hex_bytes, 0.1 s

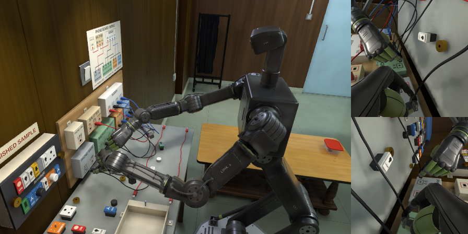R -282 712 1002, -72 68 11, -16 -1 -99, 2, tips 17 35 124, 16 59 125, 7 45 63, -10 43 56, -22 42 51. L -302 708 844, -75 66 10, -14 0 -99, 2, tips 15 -35 124, 16 -59 125, 6 -45 63, -10 -43 56, -22 -42 51. Base. Camera 794, 2 46 89, 100 -5 0

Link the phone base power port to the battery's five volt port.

800800800800800800FFF8008008008008008008008008008008008008008008007FC7FF7FD800800800FFF800800800800800800800800800800800800800800800800800800
